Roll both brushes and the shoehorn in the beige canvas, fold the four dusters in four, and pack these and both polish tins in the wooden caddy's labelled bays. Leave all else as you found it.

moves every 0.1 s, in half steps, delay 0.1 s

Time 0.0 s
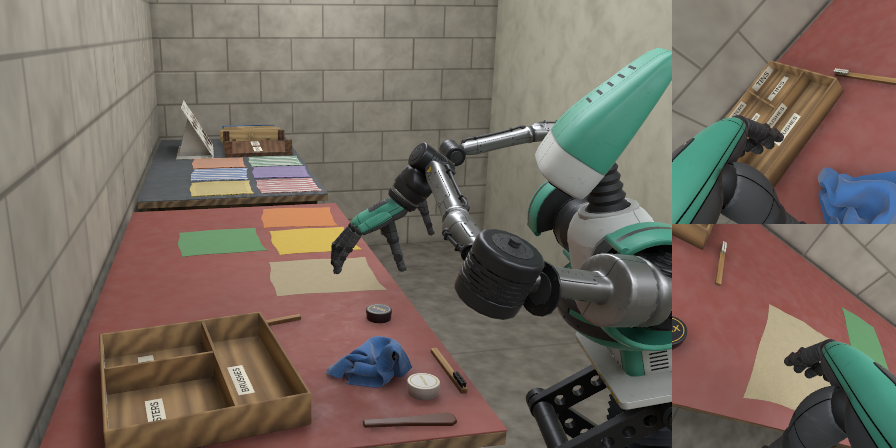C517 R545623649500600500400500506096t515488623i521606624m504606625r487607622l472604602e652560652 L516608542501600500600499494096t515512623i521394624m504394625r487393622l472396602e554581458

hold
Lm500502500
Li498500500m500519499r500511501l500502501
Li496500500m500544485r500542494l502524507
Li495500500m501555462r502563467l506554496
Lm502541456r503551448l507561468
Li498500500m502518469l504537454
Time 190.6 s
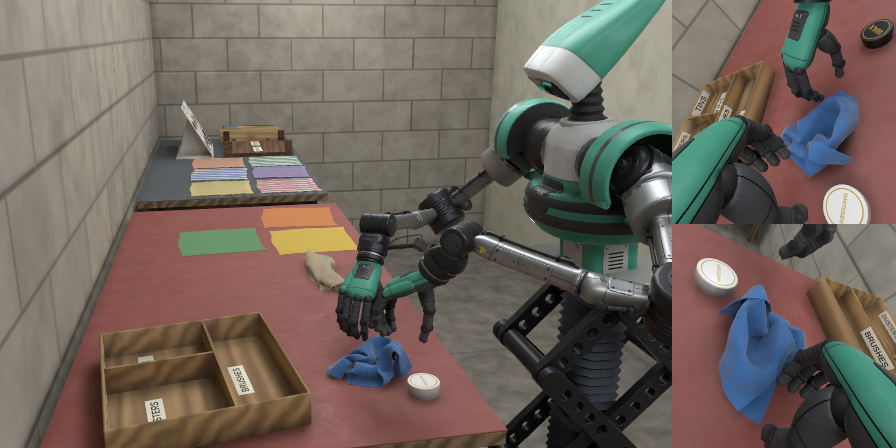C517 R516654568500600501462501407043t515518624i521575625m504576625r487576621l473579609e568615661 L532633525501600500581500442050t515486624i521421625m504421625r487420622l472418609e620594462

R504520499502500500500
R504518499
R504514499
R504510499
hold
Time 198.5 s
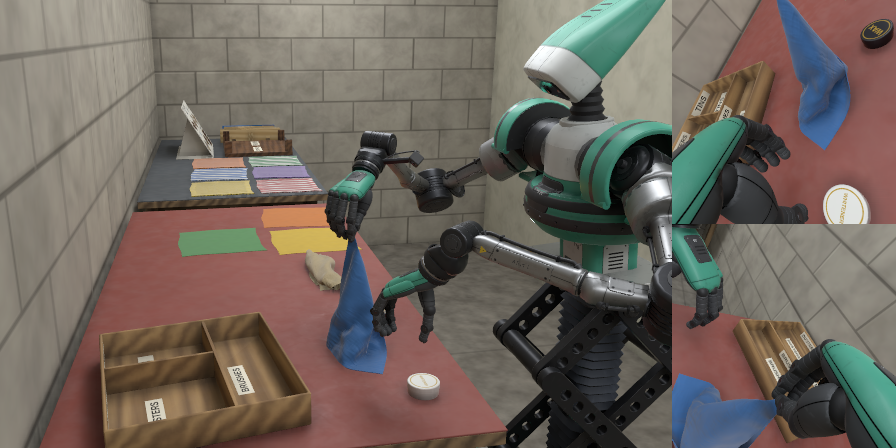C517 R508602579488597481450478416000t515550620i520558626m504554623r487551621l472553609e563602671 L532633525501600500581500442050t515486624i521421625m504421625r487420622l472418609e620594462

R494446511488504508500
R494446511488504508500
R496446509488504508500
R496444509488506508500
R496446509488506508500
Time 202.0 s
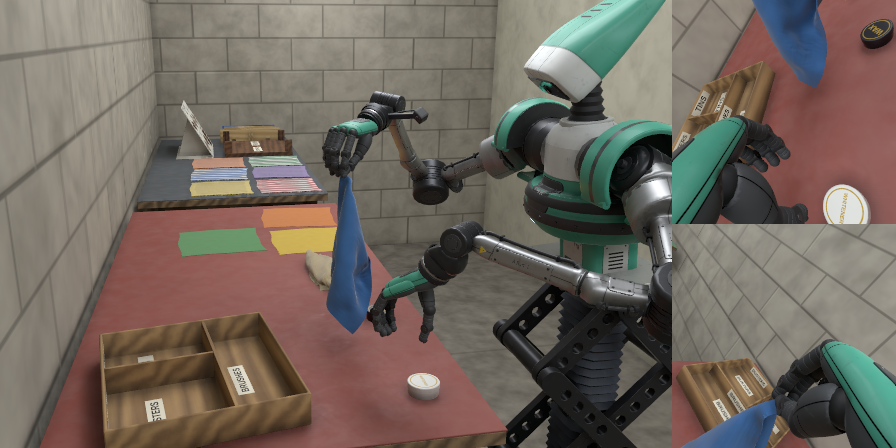C517 R504574583473588462448453428000t515550620i520558626m504554623r487551621l472553609e561598674 L532633525501600500581500442050t515486624i521421625m504421625r487420622l472418609e620594462

hold
hold
hold
hold
hold
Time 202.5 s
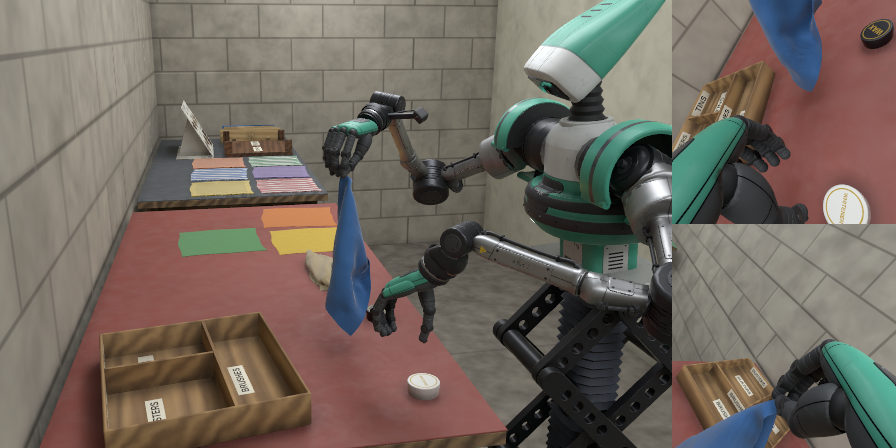C517 R504574583473588462448453428000t515550620i520558626m504554623r487551621l472553609e561598674 L532633525501600500581500442050t515486624i521421625m504421625r487420622l472418609e620594462

hold
hold
hold
hold
hold
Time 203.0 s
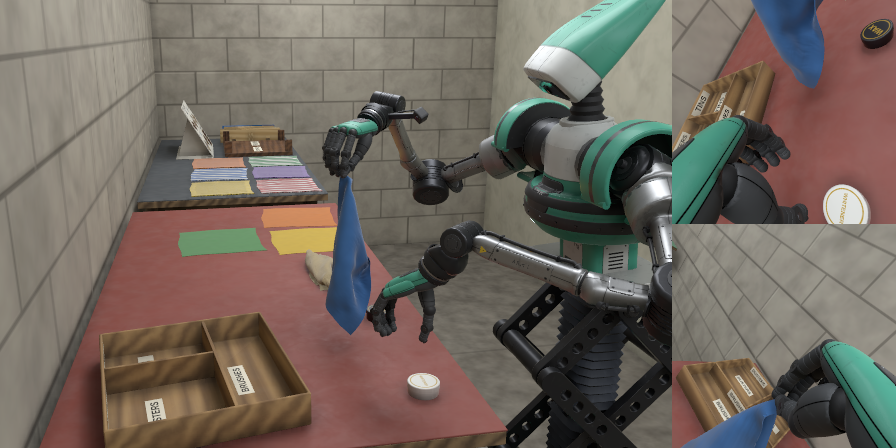C517 R504574583473588462448453428000t515550620i520558626m504554623r487551621l472553609e561598674 L532633525501600500581500442050t515486624i521421625m504421625r487420622l472418609e620594462

hold
hold
hold
hold
hold
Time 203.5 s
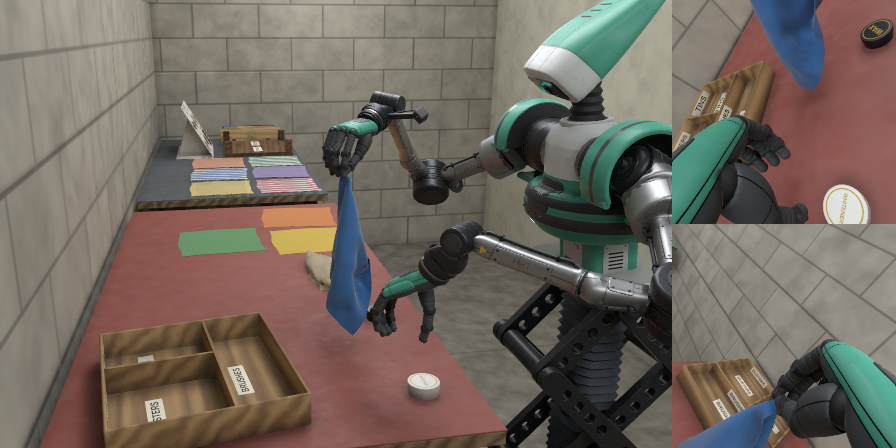C517 R504574583473588462448453428000t515550620i520558626m504554623r487551621l472553609e561598674 L532633525501600500581500442050t515486624i521421625m504421625r487420622l472418609e620594462

R500500500500502500500 L500498502502498500500t500495500i500505500m500505500r500505500l500505500
R500498500500504500500 L499496504506494501500t500491500i500504500m500502500
R500498502500508498500 L499496506510490502500t500497500i500502500m500502500r500502500l500503500
R498498502500512498500 L500494508512488500500t500497500i500502500m500502500r500501500l500501500
R498496502500512500500 L500494510512488500500t500501500
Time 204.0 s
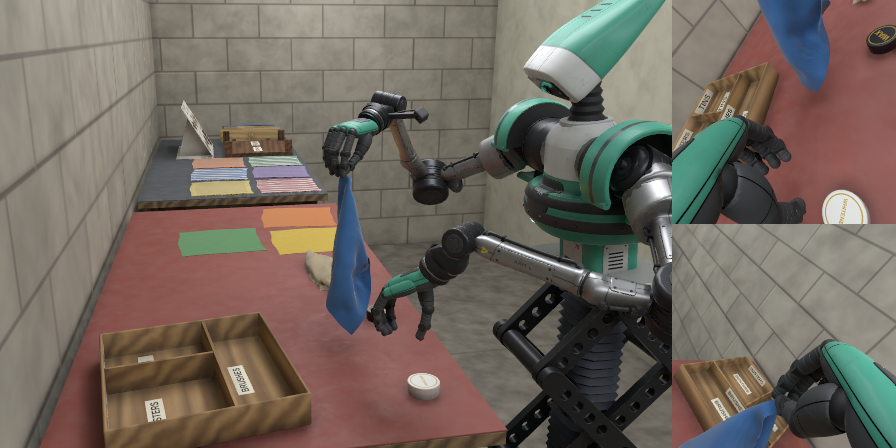C517 R504574584472589464444454431000t515550620i520558626m504554623r487551621l472553609e561597673 L532632526500600505584503446041t515480624i521424625m504423625r487424622l472423609e621594462

R498496502500514500500 L498492512514486503500
R497496504500514500500 L498492512516486503500t500501500
R497496504500514500500 L500494512516486501500
R499496504500514498500 L500494510514486501500
R500496502500512498500 L498492510514486501500
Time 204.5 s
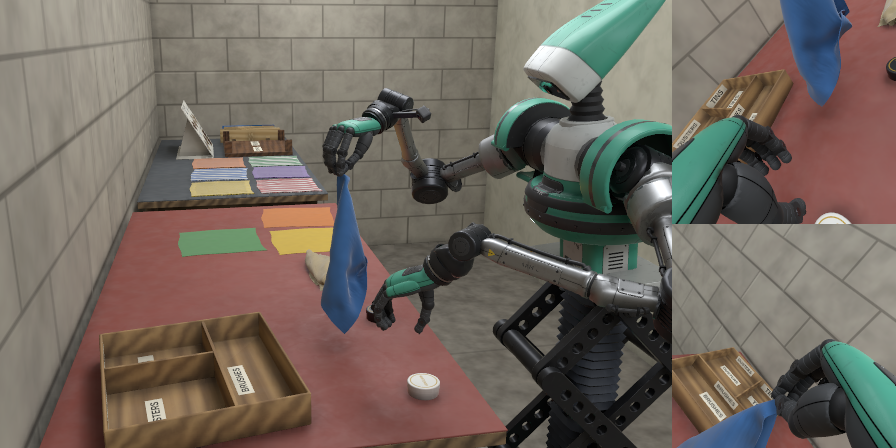C517 R503573584468589467436454439000t515550620i520558626m504554623r487551621l472553609e560597673 L531631529497598519590511459040t515480624i521426625m504425625r487425622l472423609e624594461

R498498502500512498500 L498492510514486501500
R498498502502514498500 L500494512514486503500
R497496504502514500500 L500494512514484503500
R497496504500514500500 L500494510516484501500
R498498502500514498500 L500492512516486501500
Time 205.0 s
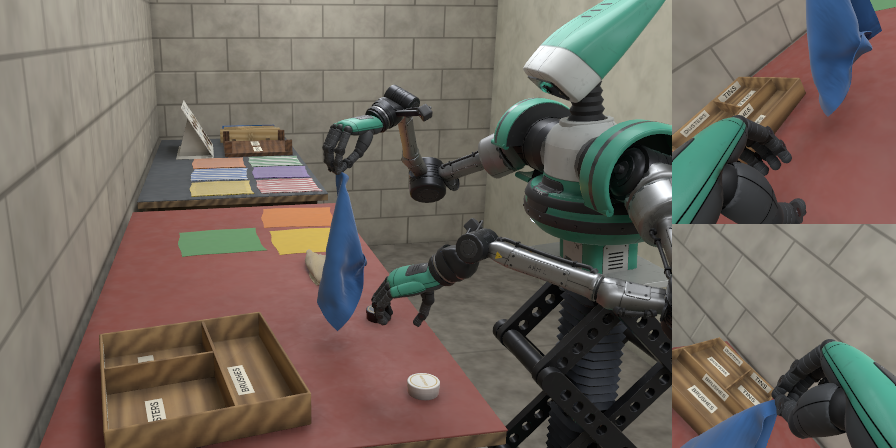C517 R502572585465590472428455447000t515550620i520558626m504554623r487551621l472553609e559596671 L531629533492595531595516474040t515481624i521426625m504425625r487425622l472423609e627595462

R498498502500514498500 L498492512514486503500
R497496504500514500500 L498494510514486503500
R497496504500512500500 L500494512514486501500
R498496502500512498500 L500496512514486501500
R498498502500514498500 L500496512514486503500
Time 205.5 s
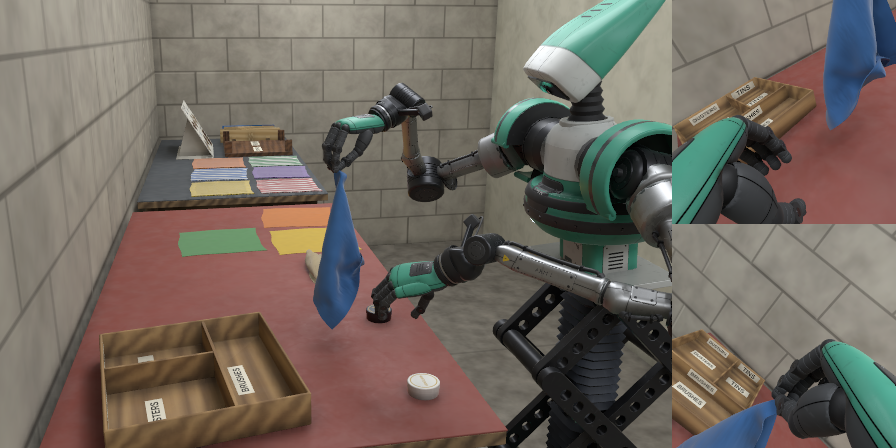C517 R501571586463590477421456456000t515550620i520558626m504554623r487551621l472553609e557595669 L530627536486589542597520490040t515481624i521426625m504425625r487425622l472423609e629598463

R497498504502514498500 L500494512516486503500
R497496504502514498500 L500494512516486501500
R498496502500514500500 L500496512514486501500
R498496502500514500500 L500498512514486501500
R497498504500512498500 L500496512514484501500
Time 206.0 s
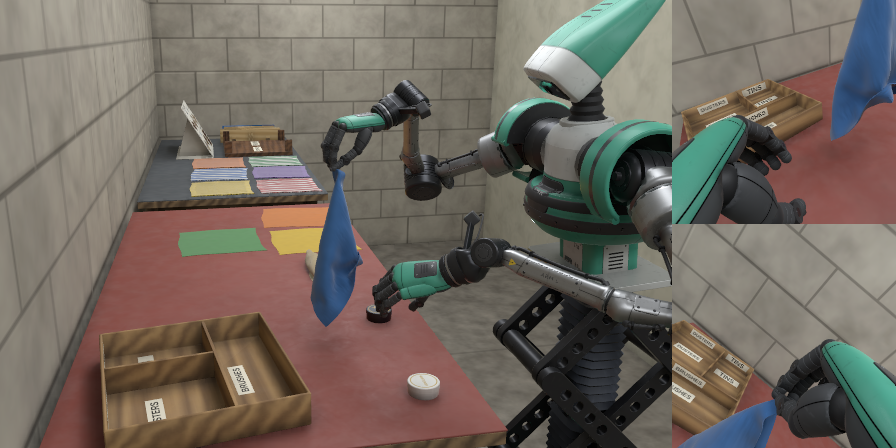C517 R500571587461590483416457467000t515550620i520558626m504554623r487551621l472553609e555593666 L529625540478583552597522506040t515481624i521426625m504425625r487425622l472423609e632604466

R495496503500512498500 L500496512514484503500
R496496501500514498500 L500498512514486503500
R498496502500514500500 L499498514514486501500
R498498502502514500500 L499496516516488501500
R497498504502514498500 L498496518518490504500
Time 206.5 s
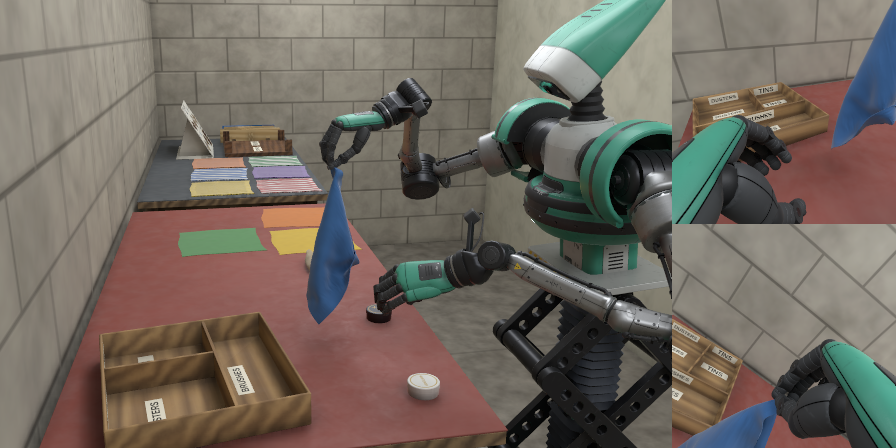C517 R499570588460591488412459478000t515550620i520558626m504554623r487551621l472553609e552591663 L529624544470575559595521523040t515481624i521426625m504425625r487425622l472423609e636613473

R497496504500514498500 L498498518518492502500
R498496502500512498500 L498498520520492502500
R498496502500512500500 L498500520520492502500
R497498504500514500500 L498500520518494502500
R497498504500514498500 L498500520518494502500
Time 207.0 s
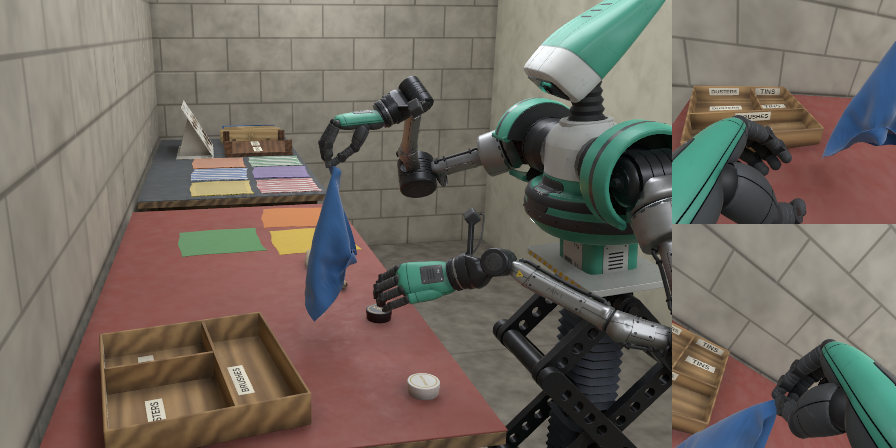C517 R498569589460591493409459489000t515550620i520558626m504554623r487551621l472553609e550589660 L528623549463562569593517534040t515481624i521426625m504425625r487425622l472423609e639620481

R496496501500514498500 L498500520520492502500
R496496501500514498500 L498502520520492502500
R498498502500514498500 L498502520518492504500
R497498504502512500500 L498502522518492504500
R497496504502512500500 L498502522520492502500
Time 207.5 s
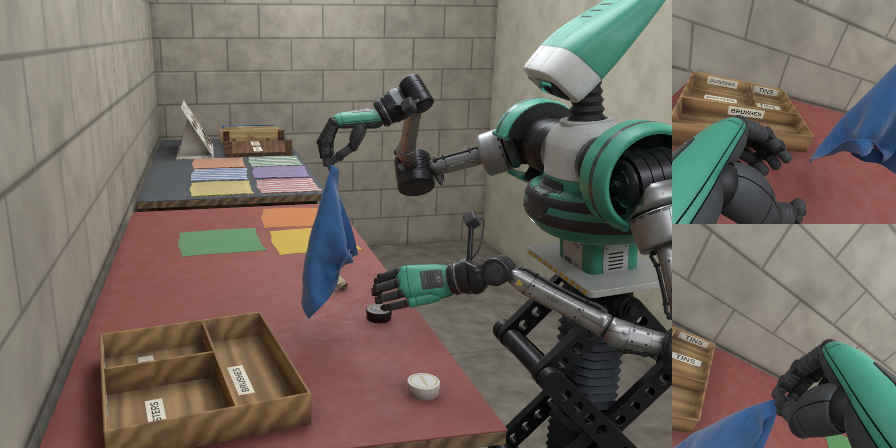C517 R497569590461592499408461501000t515550620i520558626m504554623r487551621l472553609e548587656 L527623555457548576589513543040t515481624i521426625m504425625r487425622l472423609e643627492

R497496504500514498500 L500504522520494502500
R496496501500514498500 L500504522518494502500
R496496501500514500500 L498502522518492502500
R498498502500514500500e493482494 L498502522520492502500
R498498500500512498500e492460511 L498504520518492502500
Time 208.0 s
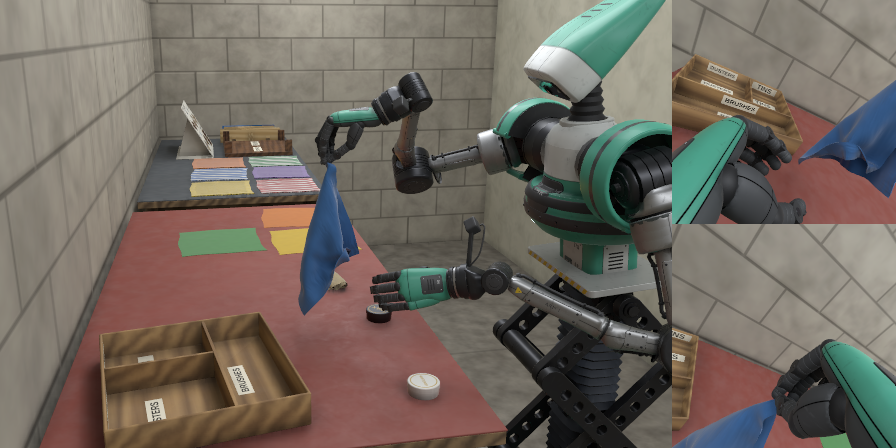C517 R496568590462592504409462512000t515550620i520558626m504554623r487551621l472553609e546584652 L526623561451533580586506551040t515481624i521426625m504425625r487425622l472423609e648632505

R498496502500510498500e491444523 L498502518516494501500
R497496504500510498500e495452524 L499500516514496501500
R497500504 L500502512510496502500
R500498500500502500500e499486504
R500500500
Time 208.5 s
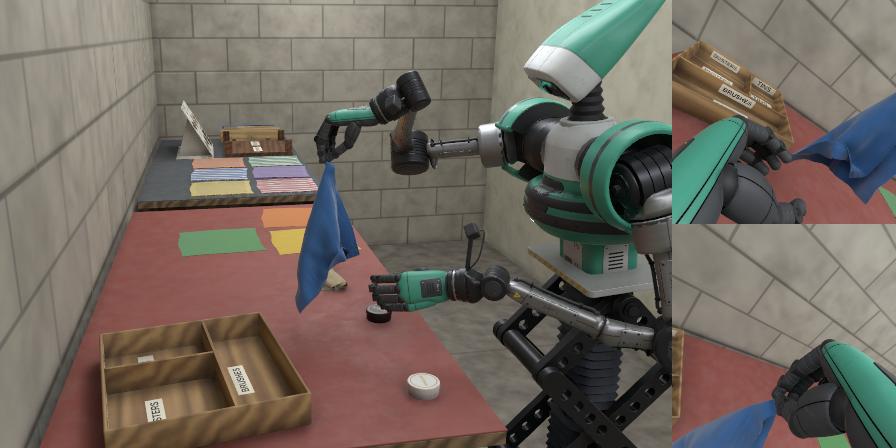C517 R496568591464593508409463520000t515550620i520558626m504554623r487551621l472553609e545575656 L525623565446522581583500555040t515481624i521426625m504425625r487425622l472423609e650634514

R500498500
hold
hold
hold
hold
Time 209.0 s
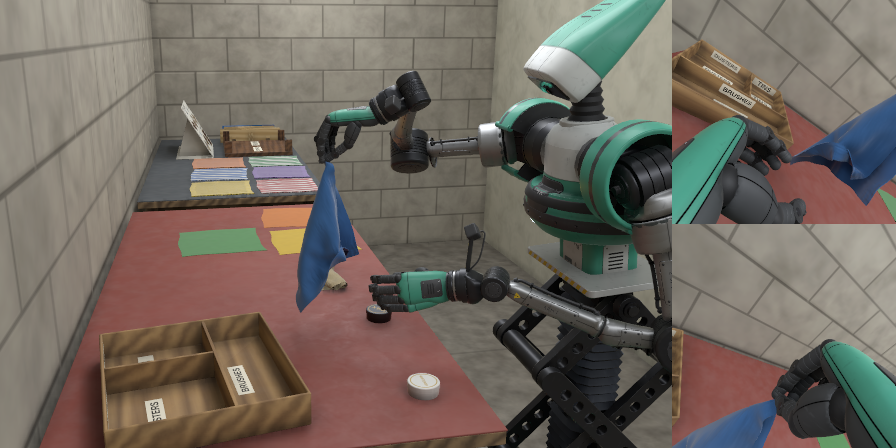C517 R496568591463593508409462520000t515550620i520558626m504554623r487551621l472553609e545574656 L525623565446522581583500555040t515481624i521426625m504425625r487425622l472423609e650634514

hold
hold
hold
hold
hold
Le496498489
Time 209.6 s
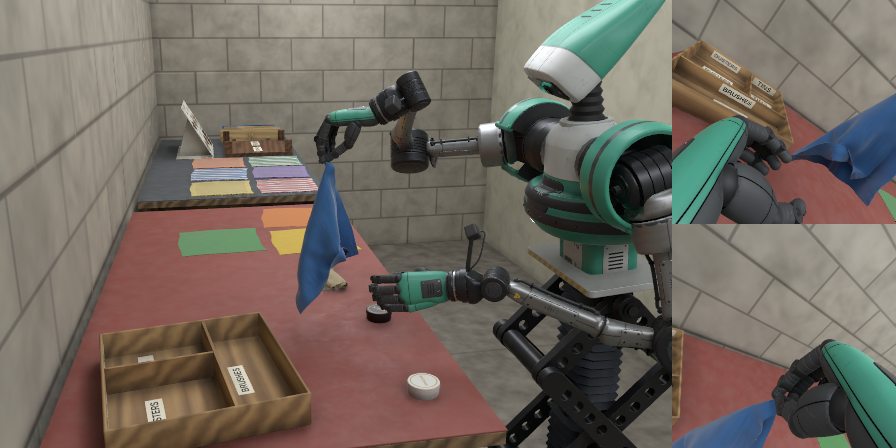C517 R496568591463593508409462520000t515550620i520558626m504554623r487551621l472553609e545574656 L525623565446522581583500555040t515481624i521426625m504425625r487425622l472423609e650634514

Le487494465
Le479490443
L500498500e474486436
Le472482435
Le468478436
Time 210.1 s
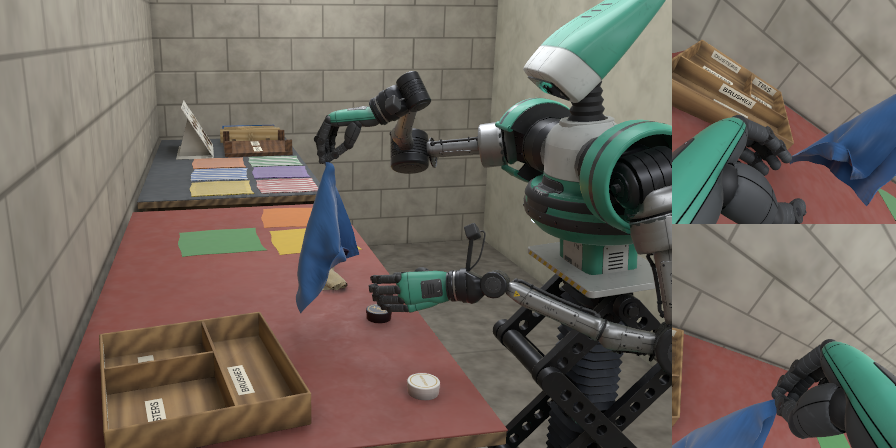C517 R496568591463593508409462520000t515550620i520558626m504554623r487551621l472553609e545574656 L525623565446522581583500555040t515481624i521426625m504425625r487425622l472423609e645631500

Le466474438
Le463472439
Le461468441
R500500500500502500500 L498498500t500496500i500504500m500504500r500504500l500504500e463470452
R500498498500504500500e498482502 L497496504502498498500t500494500i500503500m500502500e478486479
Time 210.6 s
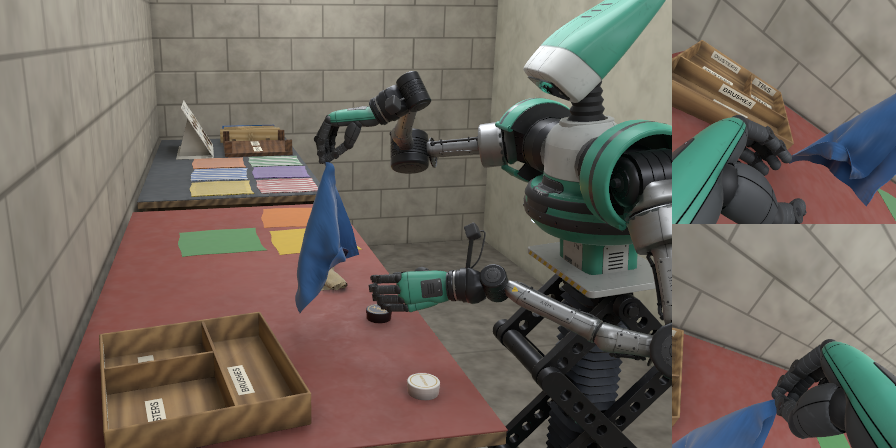C517 R496568591463593508409462520000t515550620i520558626m504554623r487551621l472553609e545574656 L525623565446523581583500555040t515481624i521426625m504426625r487425622l472423609e635623485

R499498496500506500500e497466505 L496498507504496499500t500499500i500501500m500501500r500501500l501502500e493504505
R499498496500510500500e497450505 L495496513506494499500t500496500i500502500m500502500r500501500l501501500e498514520
R499500496500514500500e499438506 L494496517508494500500t500501500i500501500m500502500
R497500493500516500500e500434500 L492496519509492498500t500499500l500501500
R495500493500518500500e501438494 L492498519509492498500t500501500
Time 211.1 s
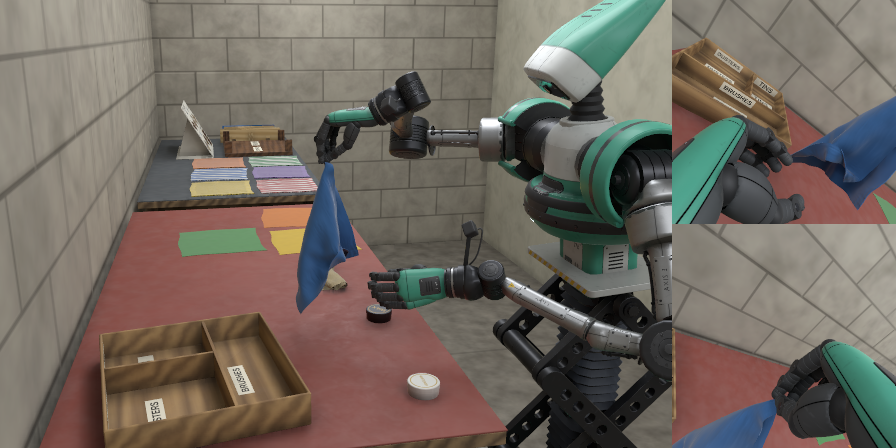C517 R495568590464593512412462528000t515550620i520558626m504554623r487551621l472553609e545560657 L524622568443519580581496559032t515476625i521430625m504429625r487429622l473427609e634627490

R495498493498516500500e503440486 L492496519508492500500
R497498495498516498500e503448484 L492496519511492498500
R497498495500516498500e504450480 L492496519511492498500
R497500493500516500500e507452477 L492498519509492498500
R497498493500518500500e506456473 L492496519509490498500
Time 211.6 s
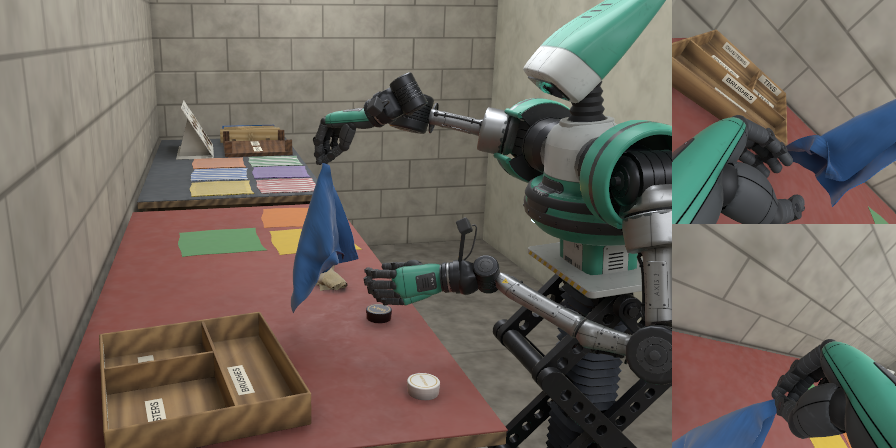C517 R494568589467593517417463542000t515550620i520558626m504554623r487551621l472553609e546546652 L521621574437513577576490564032t515477625i521430625m504430625r487429622l473427609e633632500

R497500493500518500500e506460471 L494496519509490498500
R497500495500516500500e508462473 L494496521508492500500
R495498495500516500500e508468473 L492496521508492500500
R495498493500516500500e506474471 L492496519509492498500
R497498495500514500500e507476475 L493496515509492498500
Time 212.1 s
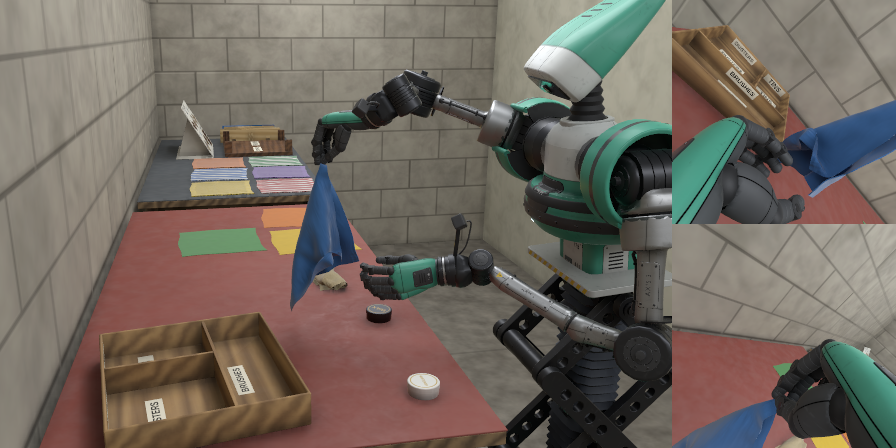C517 R493568588470593522426463555000t515550620i520558626m504554623r487551621l472553609e547537645 L519620579431508572570483569032t515477625i521430625m504430625r487429622l473427609e633635512

R499498496500510500500 L496496511506494499500
R500500498500506500500e503490486 L498500508
L497498504502500500500
R500498500
L500500500
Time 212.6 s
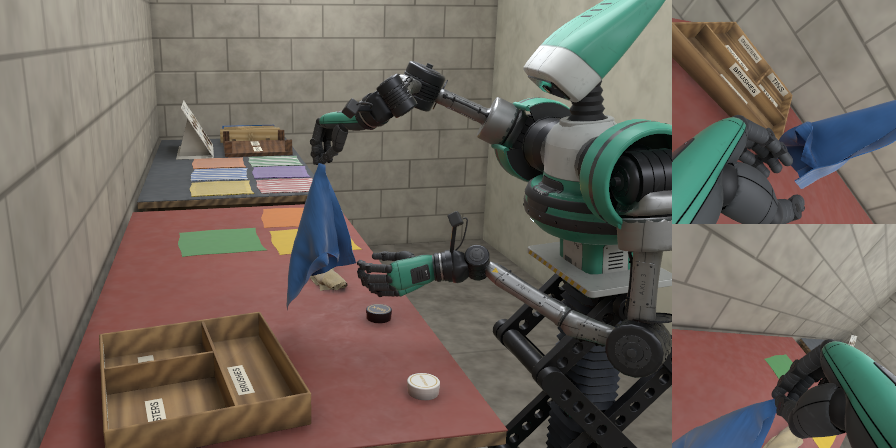C517 R493568587471593524430462560000t515550620i520558626m504554623r487551621l472553609e548534642 L518619581429505570568479571032t515477625i521430625m504430625r487429622l473427609e633636516

hold
hold
hold
hold
hold
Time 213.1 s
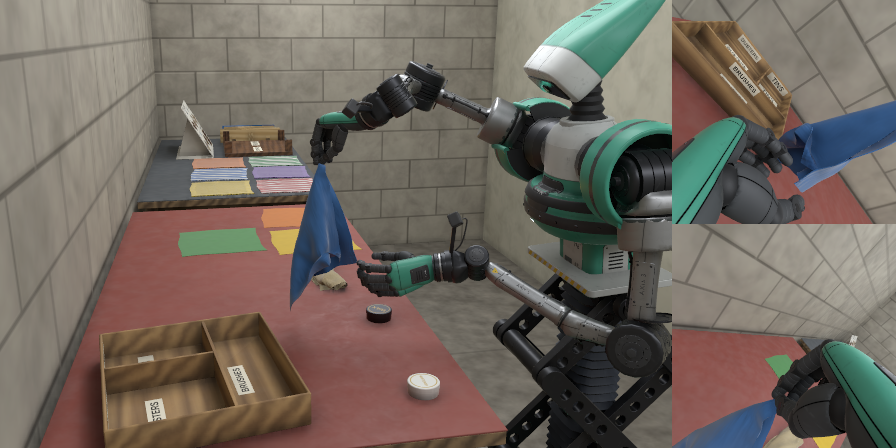C517 R493568587471593524429463560000t515550620i520558626m504554623r487551621l472553609e548534642 L518619581429505570568479571032t515477625i521430625m504430625r487429622l473427609e633636516

hold
hold
hold
hold
hold
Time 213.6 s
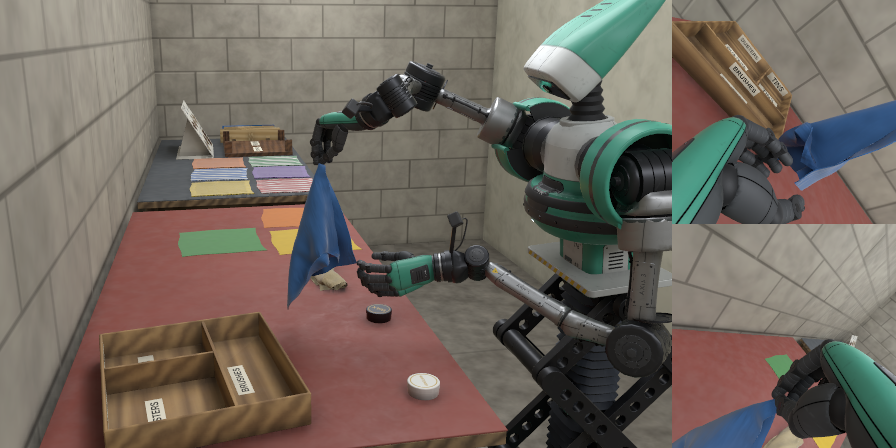C517 R493568587471593524429463560000t515550620i520558626m504554623r487551621l472553609e548534642 L518619581429505570568479571032t515477625i521430625m504430625r487429622l473427609e633636516

L498500502
L495500505t500499500r500501500l500501500
L490500508i500501500m500501500
L485500511i501500500m500501500r500502500l500501500
L483500513t500495499i500503500m500501500l500501500
L483502513t500498500i500502500m500502500l500502500
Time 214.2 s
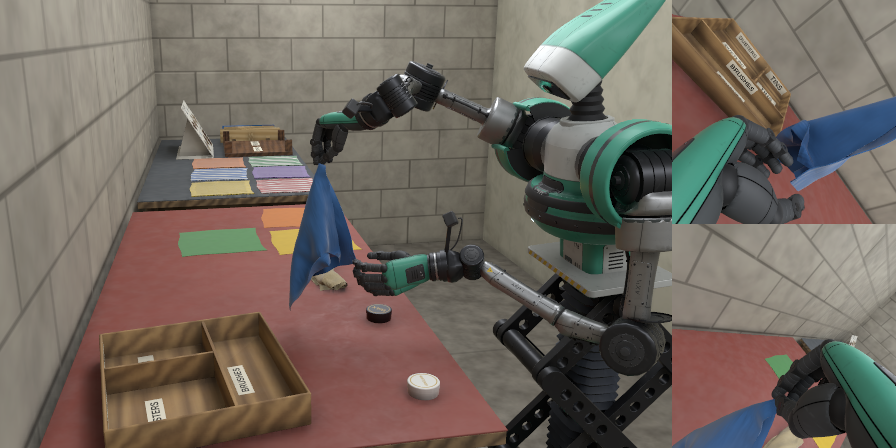C517 R493568587471593524429463560000t515550620i520558626m504554623r487551621l472553609e548534642 L515619584429505570568480571030t515475624i521431625m504431625r487431622l472428609e630636518

L483502511t500495499i500502500r500501500
L483500511t500500501m500502500r500501500
L485500511t500501500r500501500l500501500
L485502511t500501500r500502500l500501500
L488502508i500501500m500501500l500501500
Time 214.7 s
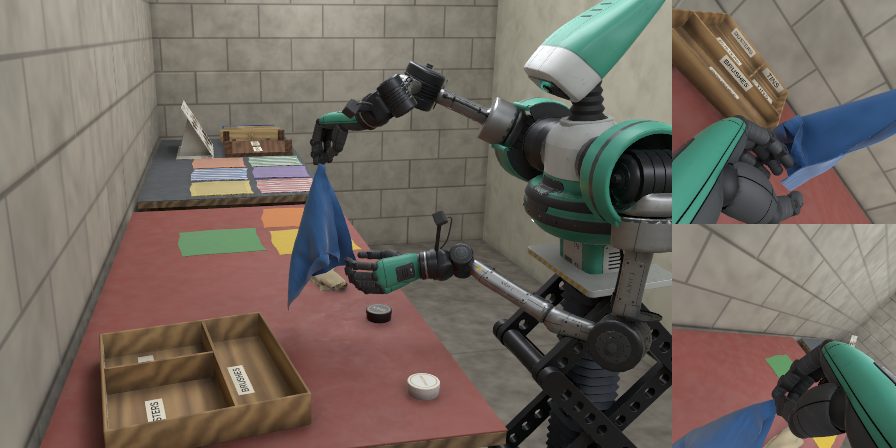C517 R493568587471593524429462560000t515550620i520558626m504554623r487551621l472553609e548534642 L510620587429505570568480571026t515473624i521433625m504433625r488432622l472430609e626637522

L493500507
hold
hold
Lt500498500i500503500m500503500r500503500l500503500
Lt500497500i500502500m500501500
Lt501489498i500506499m500503499r500502500
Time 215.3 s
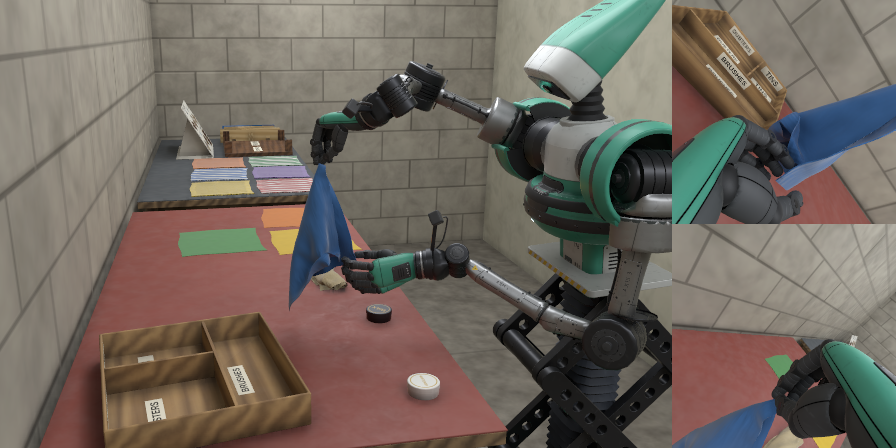C517 R493568587471593524429463560000t515550620i520558626m504554623r487551621l472553609e548534642 L509620588429505570568480571021t515471624i521435625m504435625r488436622l472433609e625636523

Lt500501500i500501500m500501500
Lt500494498i500504499m500503499r500503500l500503500
Lt499502501i500500501m500501500l500502500
Lt500498500i500501500l500502500
Lt501490497i500505498m500502499
Lt500501501i500501500m500499501
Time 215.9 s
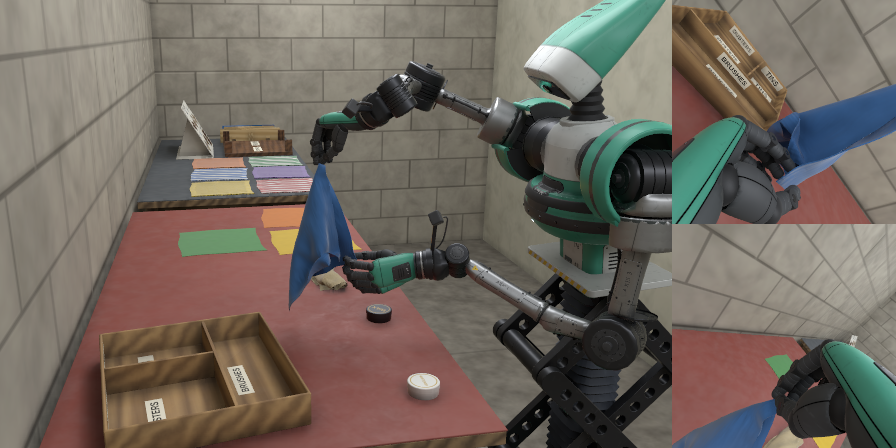C517 R493568587471593524429463560000t515550620i520558626m504554623r487551621l472553609e548534642 L509620588429505570568480571013t515467624i521439625m504438625r488439622l472436609e625636523

Lt501494498i500504499m500501500
Lt499506502i500498501m500500501
Lt500497500i500501500m500501500
Lt501491498i500504499m500503499r500502500l500503500
Lt500500501i500501501m500504500
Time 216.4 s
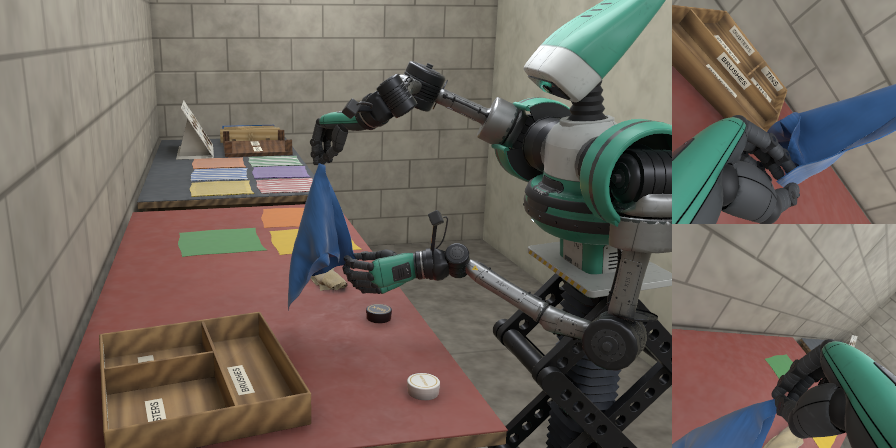C517 R493568587471593524429463560000t515550620i520558626m504554623r487551621l472553609e548534642 L509620588429505570568480571005t516461623i521442624m504439625r488439622l472437609e625636523

Lt500497499i500502500m500502500r500502500
Lt501489496i499506498m500504499r500505500l500505500
Lt502480491i499512495m500506497r500506500l500506500
Lt502481492
hold
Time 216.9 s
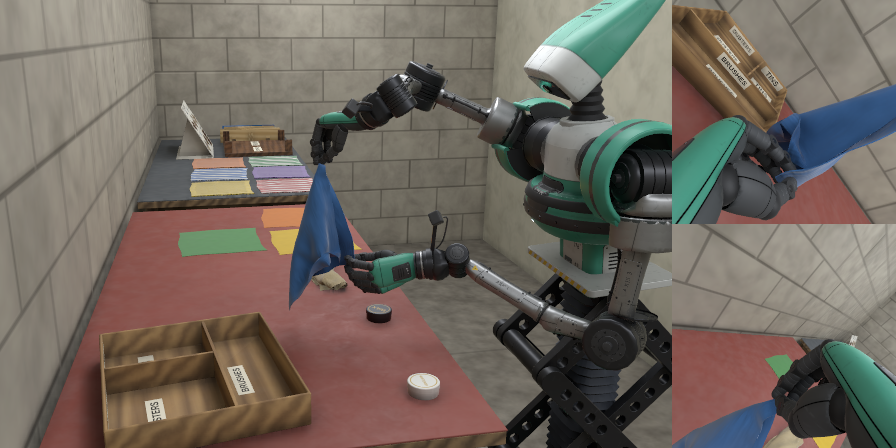C517 R493568587471593524429463560000t515550620i520558626m504554623r487551621l472553609e548534642 L509620588429505570568480571000t516458622i521443625m504445623r488446622l472444609e625636523

hold
Li499513495m500503499r500501500
Lt502482491l501501500
Lm500504499
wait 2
Lt502482492i500514495
hold
Lr500501500
Lt502481492l500501500
Lm501504499
hold
R498500502 L500498498t502481491i499515494r500501500
R497502504498500500500e504492501 L499496496498500500500l500501500
R494504507498500502500e507486506 L499492494494500499500
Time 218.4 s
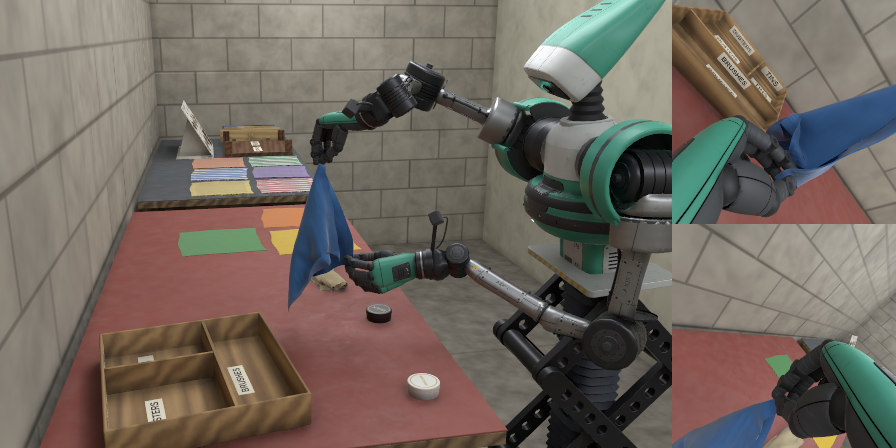C517 R492568587471593524429463560000t515550620i520558626m504554623r487551621l472553609e549533642 L509620587429505570568480571000t516456623i522443625m505446624r488449622l473447609e625637523

R494504511496500501500e507488514 L502490492490500498500
R491504514496498501500e506492520 L500488490490502498500
R488508518493498503500e506494522 L501486486488502498500m500505498
R486510520493498503500e509488524 L499482484486502497500
R485512522493498503500e511486527 L499482484484504497500
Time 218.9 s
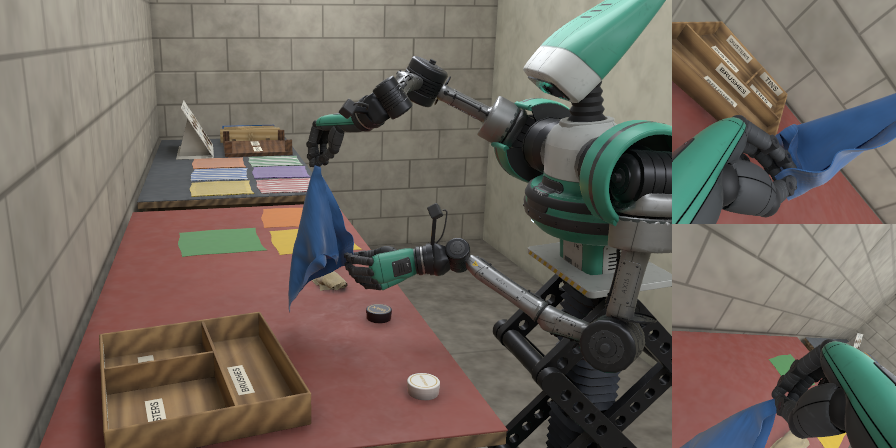C517 R490570591469593519429464561000t515550620i520558626m504554623r487551621l472553609e551530647 L509617584430513570568485572000t516456623i522443625m504446624r488449622l473448609e622636518

R485512523491498504500e512486529 L500480482482504498500
R485512525491498504500m500498500l500501500e510496533 L502480480482504498500
R484514527491496504500t502504498i500492497m500503501r500505501l500505501e505508536 L502478480482504496500
R484514529489496504500t501486503i501504499m500512502r500513501l499511501e504512540 L500476480480504496500
R484516529489496504500t500474504i501513500m500513501r500517500l501515500 L498476481480504496500
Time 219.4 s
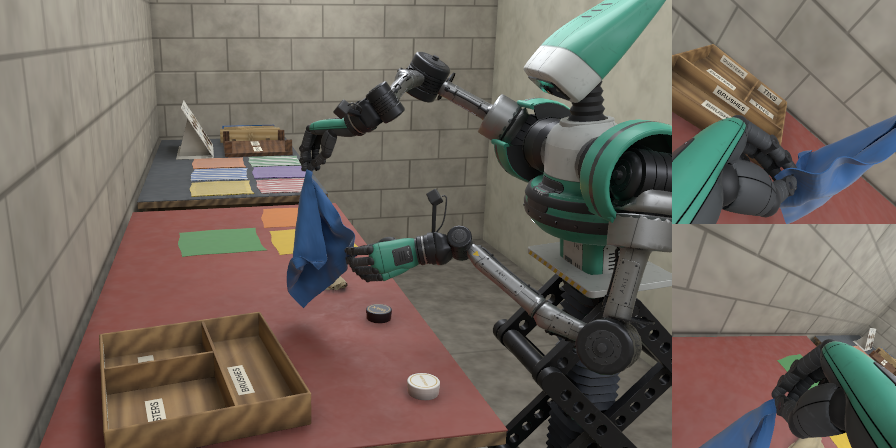C517 R485574597466593511429467562000t515549620i521557625m504555624r487554622l472556610e553530656 L510613579433527569571495570000t516456623i522443625m504446624r488449622l473448609e616633510

R486518528489496504500t500474504i500515501m500515502r500511499l500512499 L500476482480504496500
R488518528489496504500m500509501r500510499l501508499 L500476480480504498500
R488518528489498504500l500507500 L500476480482504498500
R490518527489498504500 L500476482482502496500e474484476
R491518525489496504500l500503500 L499476484482502496500
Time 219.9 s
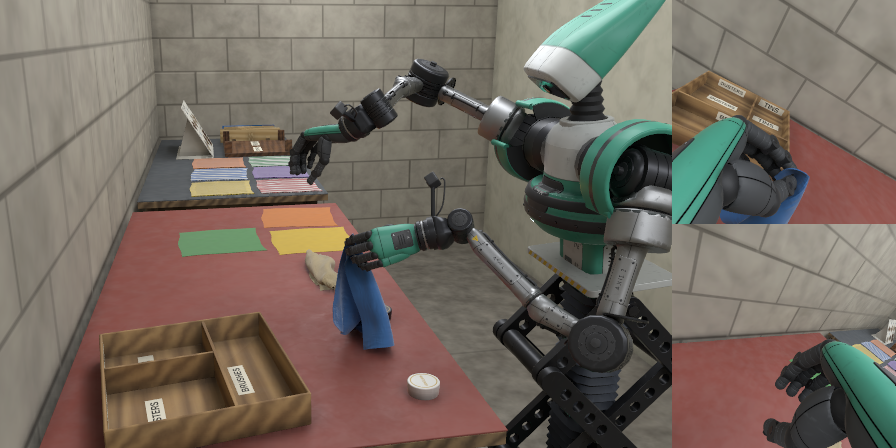C517 R481579605462593500428471563034t515523625i521571626m504572626r487572621l472573610e555535667 L509607574436541565573506568000t516456623i522443625m504446624r488449622l473448609e610629503

R493518523489496504500 L499478485484504497500
R498518522489496506500 L498480487486504497500
R502518521489496506500 L498478487484502497500
R504520521487496505500 L498476489480504496500
R506524522485496505500 L498476489478504496500
